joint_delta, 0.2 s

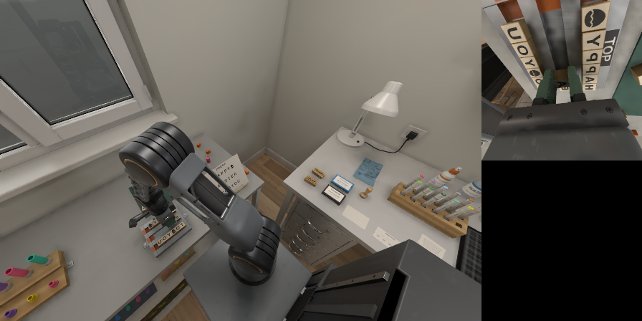R joints -22 35 118 5 33 -73, 403 148 46, -12 0 -99, 99 0 -12, 23. Torso joints 477. Base. Camera -3 113 742, 48 -45 -75, -69 -73 0

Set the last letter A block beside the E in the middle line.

R501507497500496499496 B500500500
